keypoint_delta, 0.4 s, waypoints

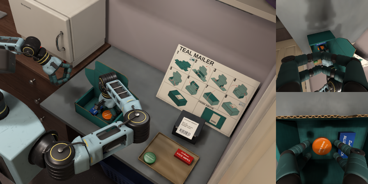R -46 1105 851, 0 100 0, -82 0 57, 58, tips 18 -37 131, 19 37 131, -19 37 131, -19 -37 131. L -237 971 921, 64 77 -9, 53 -34 78, 0, tips 19 6 108, 19 -7 109, -19 -7 109, -19 6 108. Base. Camera 1139, 7 74 67, 100 -9 0

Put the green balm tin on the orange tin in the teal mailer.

R537425464505501498497501503t500500500i500501500m500500500r500499500 L500500500500500500500500500t500499499i500502499m500502499r500498500
